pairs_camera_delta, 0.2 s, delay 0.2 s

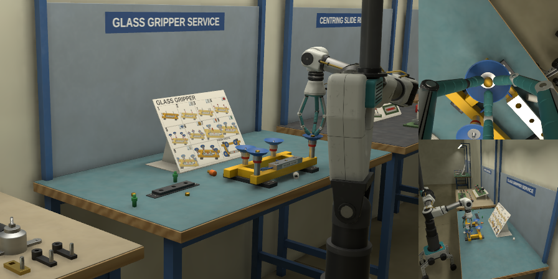R 403 -28 2405, -2 98 21, -36 19 -91, 18, tips 0 -15 200, 13 8 199, -13 8 199. Base. Camera 618, 2 -98 -21

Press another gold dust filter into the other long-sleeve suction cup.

position x=+1 y=-2 z=-1 rotation rx=-0.1 ry=+0.0 rz=+0.0 grip=-14 thumb thumb_x=+0 thumb_y=+8 thumb_z=+0 index index_x=-5 index_y=-4 index_z=+0 middle middle_x=+6 middle_y=-3 middle_z=+0 | base forward=+0 left=+0 turn_left=+0.0
